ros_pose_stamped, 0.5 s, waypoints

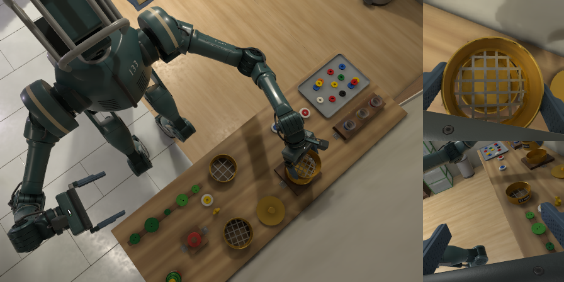R 392 -209 271, 11 93 -36, 98 -15 -9, 110. L 678 328 113, 59 7 -81, 14 -99 2, 103. Base. Camera 620 -41 1047, -21 18 -96, 63 77 0
right_pose: {position: {x: 0.3923, y: -0.2089, z: 0.2709}, orientation: {x: -0.644, y: -0.516, z: -0.403, w: 0.396}}
right_gripper: {position: 0.1100}
left_pose: {position: {x: 0.6784, y: 0.3279, z: 0.1126}, orientation: {x: -0.947, y: -0.071, z: -0.311, w: 0.014}}
left_gripper: {position: 0.1035}
base: {forward: 0.0000, left: 0.0000, turn_left: 0.000}

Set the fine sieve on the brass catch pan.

right_pose: {position: {x: 0.3919, y: -0.2090, z: 0.2710}, orientation: {x: -0.644, y: -0.516, z: -0.404, w: 0.396}}
left_pose: {position: {x: 0.6889, y: 0.3322, z: 0.1152}, orientation: {x: -0.948, y: -0.075, z: -0.310, w: 0.017}}
left_gripper: {position: 0.0899}
base: {forward: -0.0001, left: 0.0000, turn_left: 0.000}
